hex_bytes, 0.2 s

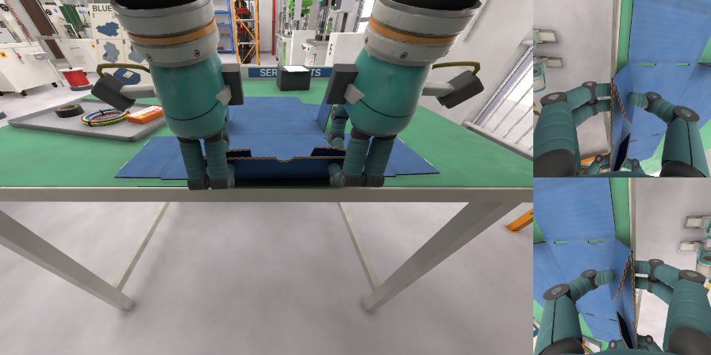R 104 153 214, 0 96 29, -3 29 -96, 17, tips 0 -17 128, 12 16 129, -12 17 129. L -63 152 210, 1 96 30, -4 -30 95, 13, tips 0 15 128, 12 -15 129, -12 -15 129. Base. Head 0 40. Camera 196, 0 64 77, 100 0 0

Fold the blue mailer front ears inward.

800800800800800800E638008107F78007F4800800800800800800800800800800F2D8007F37FE8008137FE8008127FE800800800800800
